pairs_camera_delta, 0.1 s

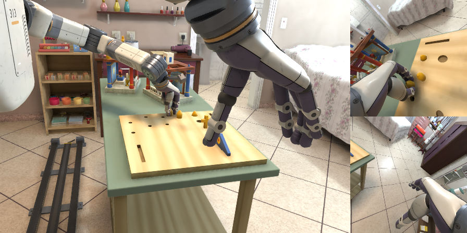R 101 23 360, -5 92 38, 96 -5 26, 96, tips 15 -12 123, 21 106 124, 4 106 125, -13 107 122, -28 104 102. L -17 -20 1115, -5 92 38, -50 30 -81, 16, tips 15 -29 124, 24 -58 126, 7 -62 126, -10 -40 66, -21 -39 60. Base. Camera 439, 5 -92 -38

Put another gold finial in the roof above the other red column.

R: position x=+0 y=+0 z=+0 | L: position x=+0 y=-3 z=-1 grip=-16 thumb thumb_x=+0 thumb_y=-7 thumb_z=-1 index index_x=+0 index_y=+2 index_z=+0 middle middle_x=+0 middle_y=+0 middle_z=-1 ring ring_x=+0 ring_y=+0 ring_z=-3 little little_x=+0 little_y=+0 little_z=-2 | base forward=+0 left=+0 turn_left=+0.0
